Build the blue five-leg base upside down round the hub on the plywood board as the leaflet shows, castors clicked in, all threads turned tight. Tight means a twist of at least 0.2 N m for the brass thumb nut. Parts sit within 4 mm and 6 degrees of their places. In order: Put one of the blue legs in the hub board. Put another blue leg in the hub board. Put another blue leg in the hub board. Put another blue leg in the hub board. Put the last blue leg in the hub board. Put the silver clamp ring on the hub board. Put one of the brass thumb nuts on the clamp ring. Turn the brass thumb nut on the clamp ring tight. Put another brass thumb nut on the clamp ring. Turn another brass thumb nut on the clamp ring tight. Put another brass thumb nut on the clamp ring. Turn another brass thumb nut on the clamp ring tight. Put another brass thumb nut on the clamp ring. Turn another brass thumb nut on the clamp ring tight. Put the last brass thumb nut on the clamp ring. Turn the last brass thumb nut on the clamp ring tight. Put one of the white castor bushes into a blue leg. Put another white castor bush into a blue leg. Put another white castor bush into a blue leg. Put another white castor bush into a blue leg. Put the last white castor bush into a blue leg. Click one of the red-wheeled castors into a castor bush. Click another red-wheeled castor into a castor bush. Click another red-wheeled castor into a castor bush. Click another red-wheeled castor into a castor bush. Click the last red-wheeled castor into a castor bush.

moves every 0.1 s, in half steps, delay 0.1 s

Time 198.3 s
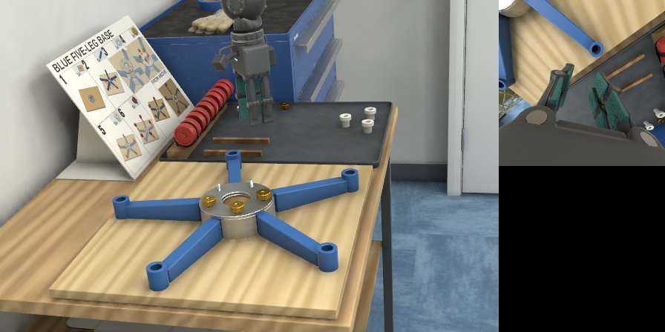C525 R491630597500600499466501594038e560479572

R497508625503528499500
R497510625502528501500
R497510625502528501500
R498512624502528501500e492540561
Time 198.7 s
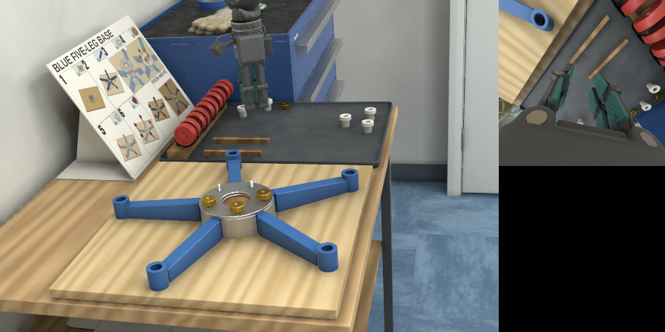C525 R490632625500600499487501599038e559485585

R495514624502528501500e492544561
R495516624502528501500e490548560
R495518624503528499500e490552557
R496520623503526499500
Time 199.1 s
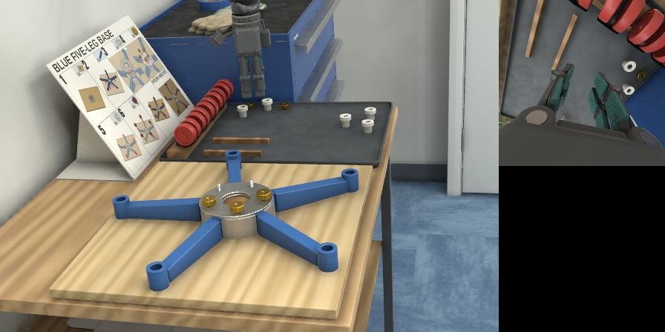C525 R490635652500600499508501600038e557494599

R497524621502522501500
R497528609502516501500
R497530591502510501500
R497530564
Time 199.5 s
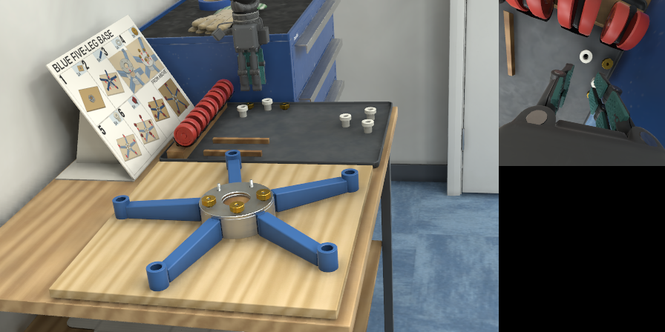C525 R489640679501600499525501597038e555508612

R499528539
R499520516
hold
R499500497
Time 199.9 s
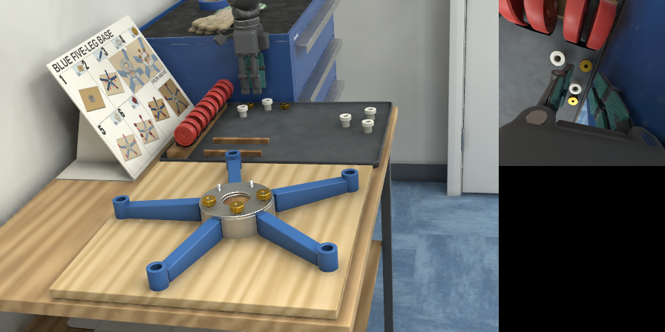C525 R489646689500600499526501596038e555517619

R499498497502500501500
hold
hold
hold
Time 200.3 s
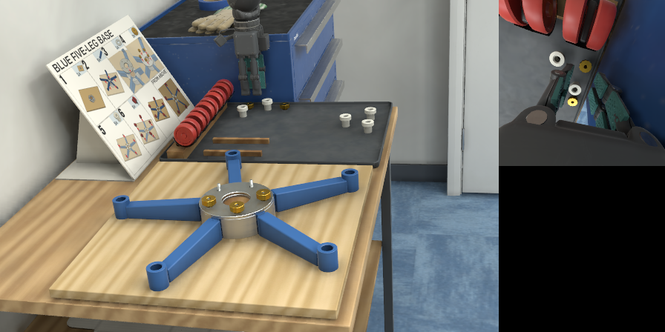C525 R489647689500600500526500596038e555517618

hold
R499496497
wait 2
R501498498
hold
R501498498500500500497
R497500501506506499500
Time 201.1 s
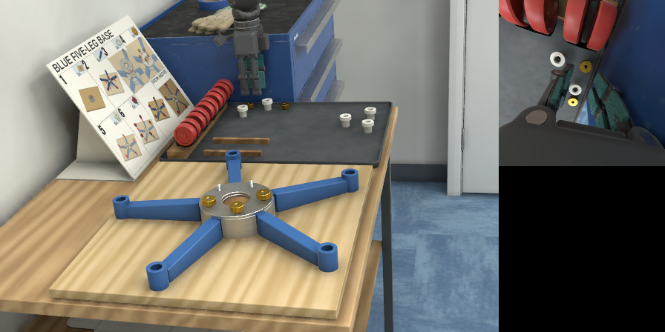C525 R489646689500600500526500596038e555517618

R493502503511510497500
R493510500509510496500
R496520500507506497500e488516493
R499532502e492522502
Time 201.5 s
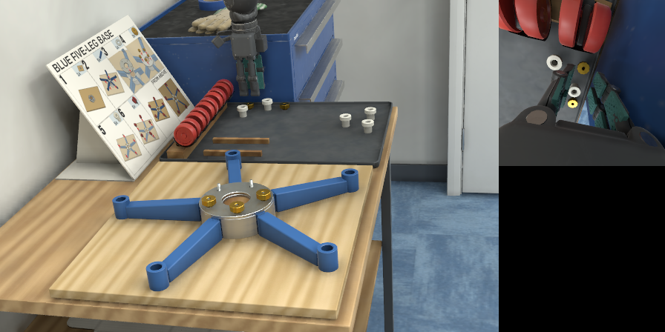C525 R488647689502600505532495595035e551518614

R500538500502502501500
R501532498
R501520498
R501508498
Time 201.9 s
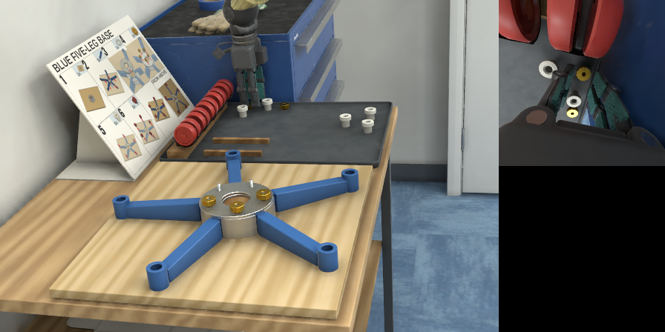C525 R487655689502600507533493594035e549523615

hold
hold
hold
R501498498500500500465
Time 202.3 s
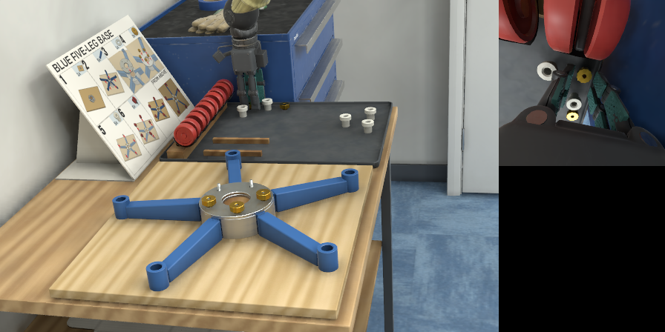C525 R487656689502600507533493594035e549524615

hold
hold
hold
R500496500
R500476500
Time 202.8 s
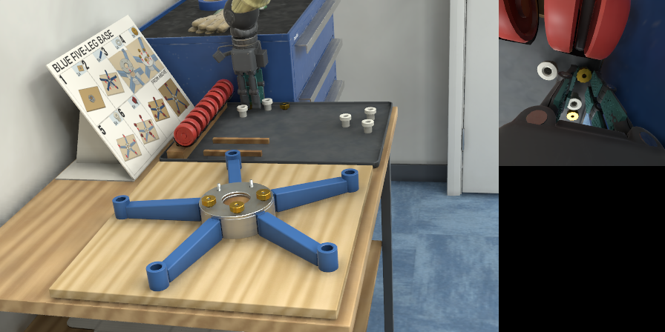C525 R487656689502600507533493594025e549524615

R499456494
R499444471500496500500
R496446446500488500500
R494454420500456500500
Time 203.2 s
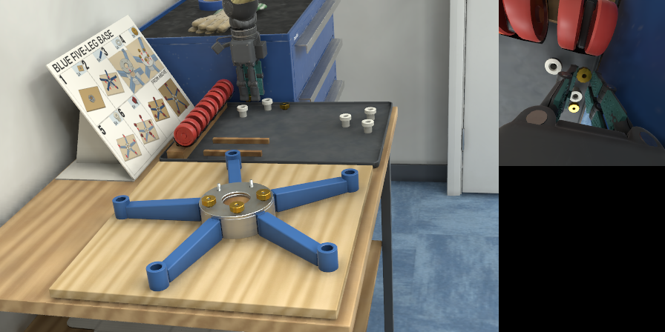C525 R487649687502600507532493594025e550518613

R491462405499422497500e531430481
R492472412499400497500e542438505
R495480426498392499500
R494486435498388499500
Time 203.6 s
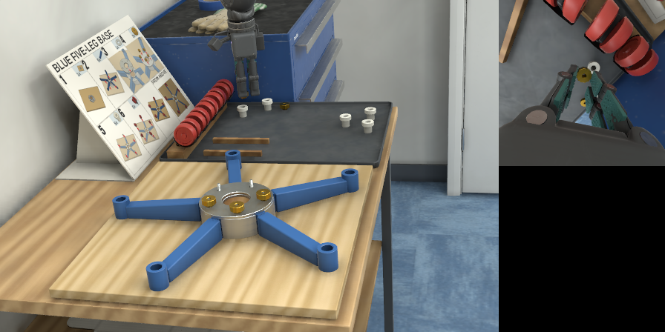C525 R486641669499600508482492598025e556504608

R495486437498388499500
R495486437498388499500e552484552
R496486436498388499500e552492556
R496488436498390499500e546500555
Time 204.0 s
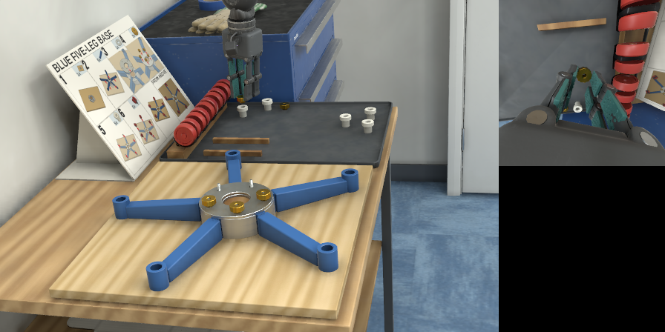C525 R484638655494600504415493552025e566497616

R496488436498390499500
R494488435498388499500
R496488436498388499500
R496490436497388498500e526528549
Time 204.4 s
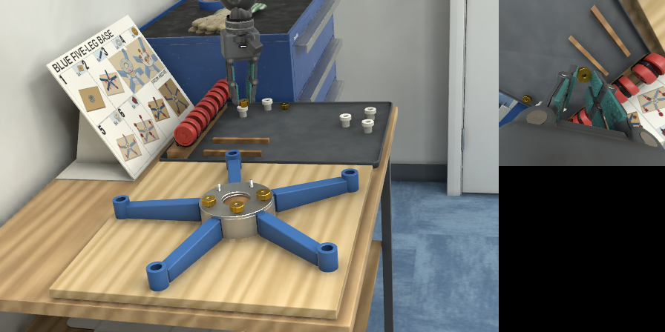C525 R483635642493600499405493471025e575498626

R496492436498388499500e522532547
R495492437497390501500
R496490436497390501500
R496490436498388499500
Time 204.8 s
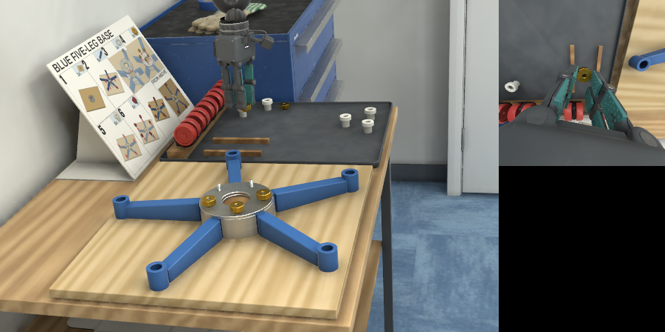C525 R482633628497600494458493409025e579503635

R496492436500388500500e495530516
R496492436498388499500e491530514
R497492437498388499500e487526506
R496492436498388499500e484522499
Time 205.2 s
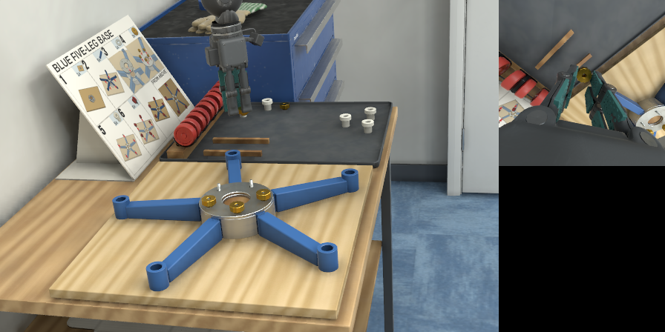C525 R481631615503600494540493409025e578509638

R496494436500390500500e482520498
R496492436499390502500e480518494
R496494436497388501500e479516492
R496494436498388499500e479516489
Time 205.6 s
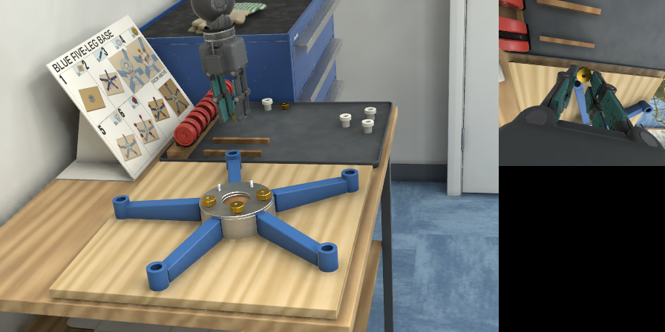C525 R480629601507600498595493468025e574513637

R495494437500388500500e479514489
R496496436499388502500e479514489
R496496436497390501500e479514489
R495498437498390499500e479516489
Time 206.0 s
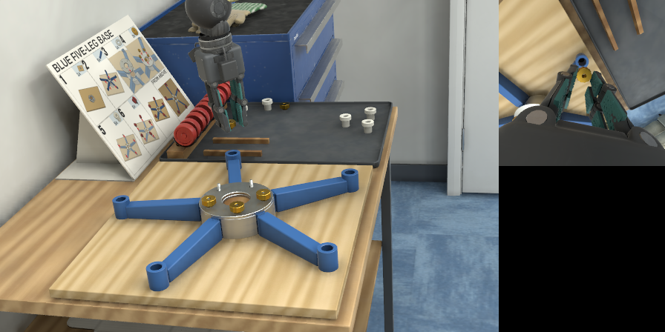C525 R478628587506600504586493550025e569516635

R495500437500388500500e480518490
R496502436499388502500e481516488
R495502433497388501500e480516487
R493504425498390499500e475518484
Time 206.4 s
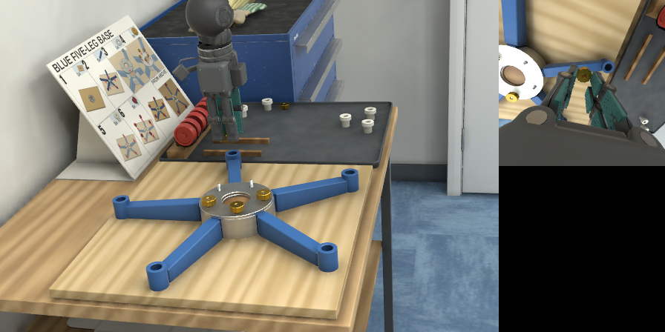C525 R477629574501600507521493598025e565520632

R494510416500398500500e468520475
R493518413499424502500e463516465
R495526419497454501500e461520464
R496526443497478501500
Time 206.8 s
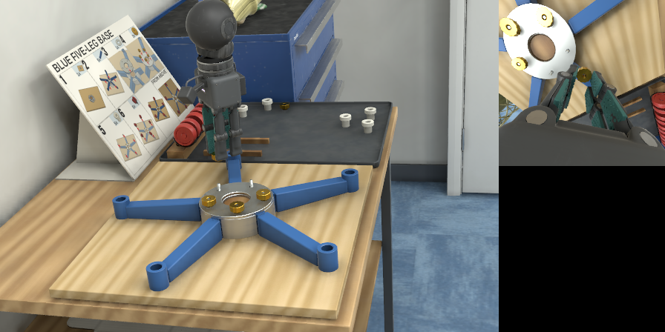C525 R475631557496600506451493587025e558524627

R498526473
R500516493
R501504498500502500500
hold
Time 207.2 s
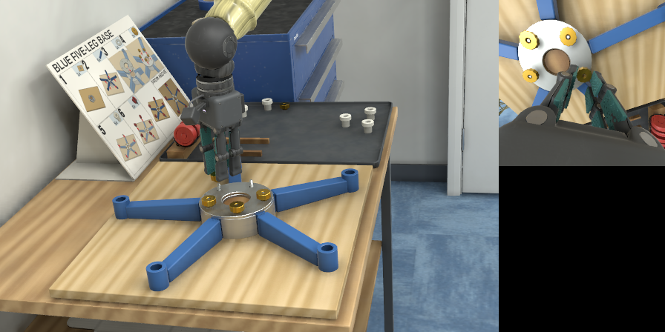C525 R474636549496600505443493582025e553526622

hold
hold
R500500500
hold
hold
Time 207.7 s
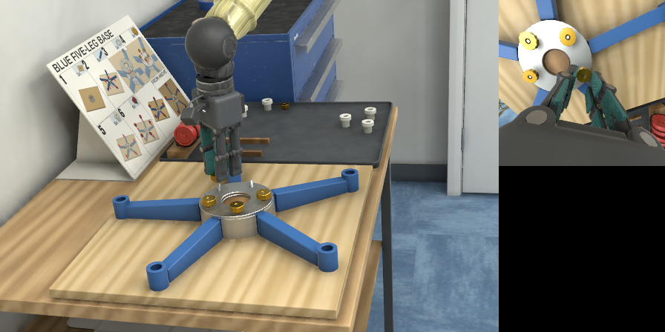C525 R474636549496600505443493582025e553526622

hold
hold
R502500501
hold
R500500500
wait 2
R501500498
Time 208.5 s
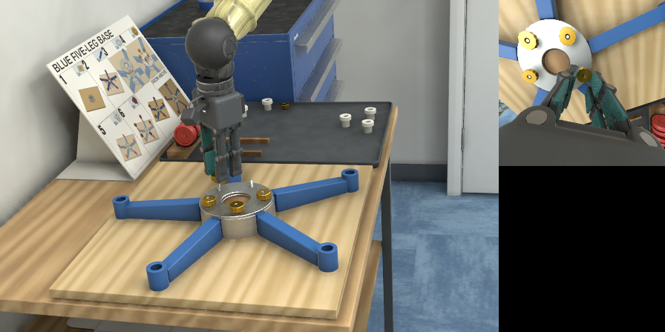C525 R475636549496600505443493582025e553526622

hold
R499502497
R499506497
R499510497
R500510500
R500508500
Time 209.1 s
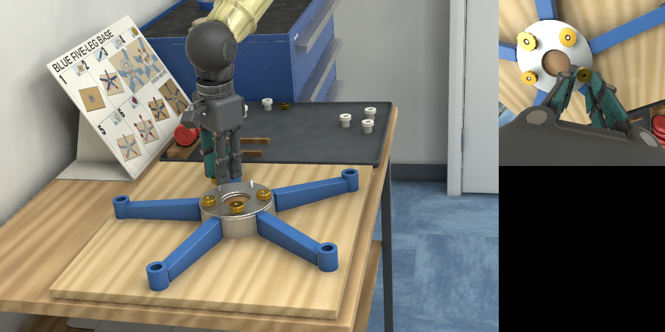C525 R474637548496600505443493582025e552527622

R501508498
R501510498
R501510498
R500500500
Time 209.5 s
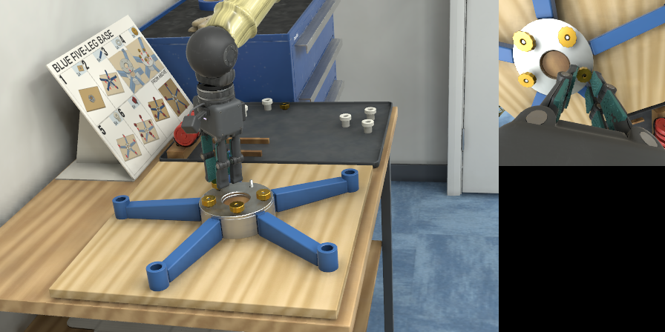C525 R474640548496600505443493582025e552528621

hold
hold
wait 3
R500500500500500500510
R501500498500500500507
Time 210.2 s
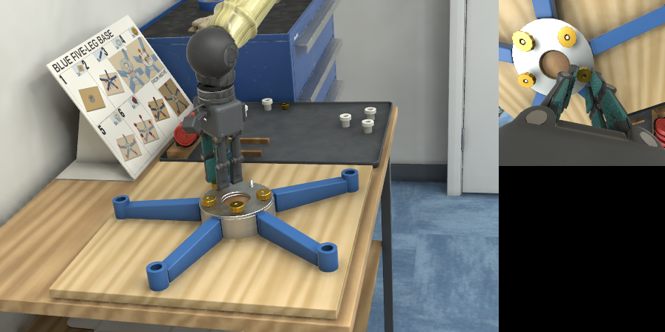C525 R474640548496600505443493582025e552528621

hold
R495500497498498499500
R492502495496498495500
R488504493494500494500
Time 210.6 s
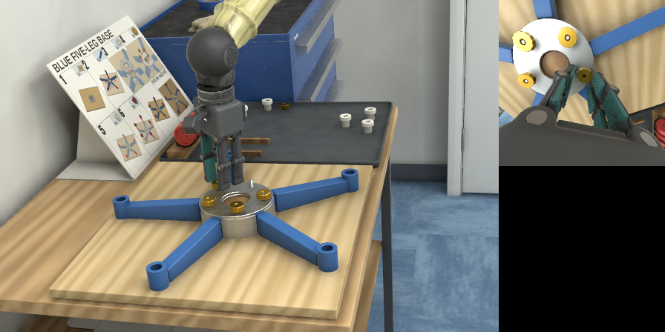C525 R474640548496600505443494582032e552528621

R486504491493502496500
R492504495495500497500
hold
hold
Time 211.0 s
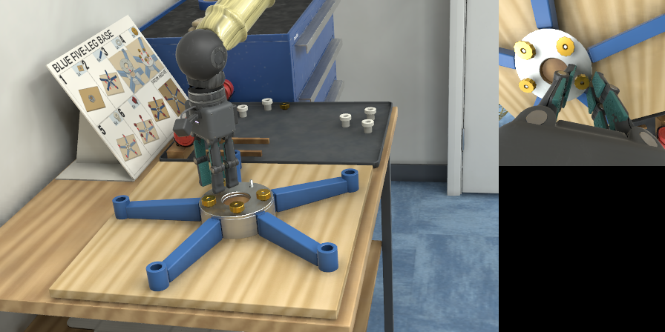C525 R472641547500600500443499582032e550531621

hold
R501498498500500500468
hold
hold
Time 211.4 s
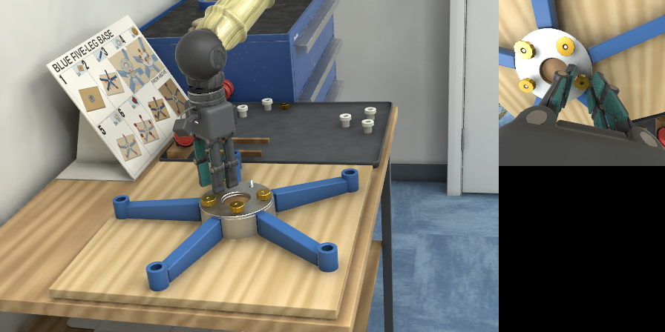C525 R472641547500600500442500582026e550531621

hold
R500500500500510500500
R500500500500548500500
R500500500500584500500e499482487
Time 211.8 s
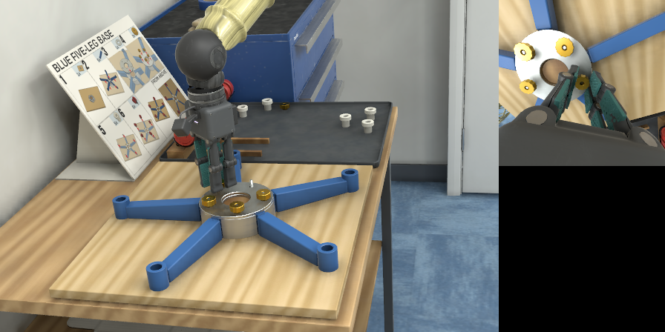C525 R472641547500600500448500586022e550531621

R500500500501602498500
R500500500501606498500e497476482
R500500500503608499500
R500500500503608499500e495450459
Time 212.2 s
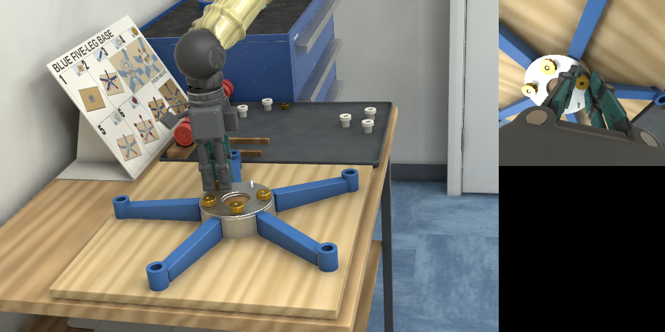C525 R472641547500600499522500598022e550526618

R500500500503608499500e495438447
R499500502503610499500
R499500502503612499500
R499498502503612499500
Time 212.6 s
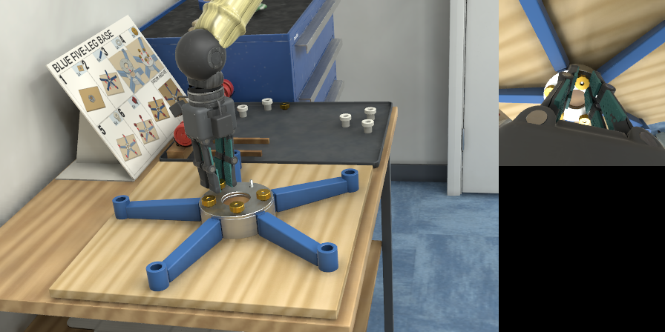C525 R472641547500600499586501551022e549515609

R499498502503612499500e497460448
R499498502503614499500
R499498502501618498500
R499498502501618498500
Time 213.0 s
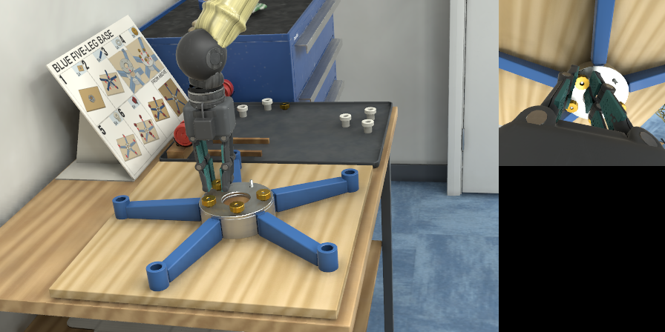C525 R472641546499600499595500468022e548506598

R499498502503618499500e497462430
R498498503503618499500
R498498503503618499500
R498496503503618499500
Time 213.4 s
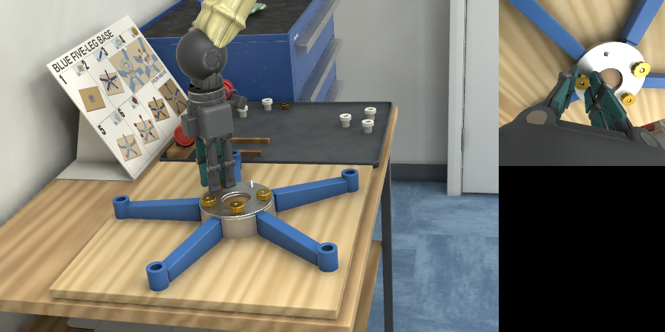C525 R472641546500600499535499406022e548498584

R498496503503618499500
R498496503503618499500
R498496503503616499500e499482415
R498496503503606499500
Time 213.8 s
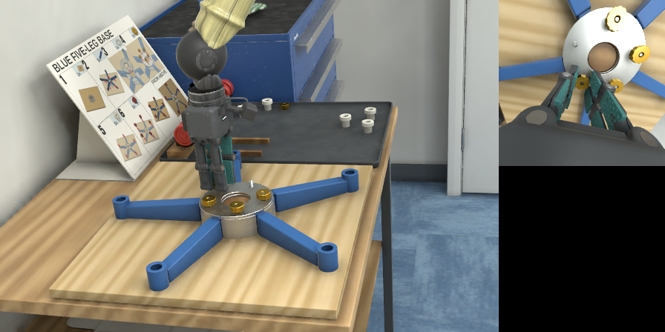C525 R472641546500600499450499413022e547492566

R498496503503594499500e500490432
R497496505504598500500e501494434
R497494505503608499500
R497494505503616499500
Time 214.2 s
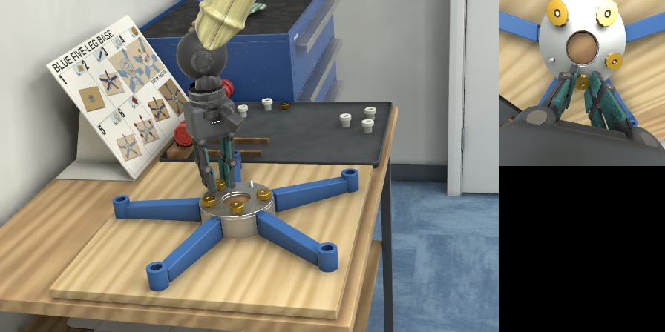C525 R472642546500600499404500472022e547491552

R497494505503618499500
R495494504504618500500
R495494504504618500500e504512411
R495494504503610502500e504510437
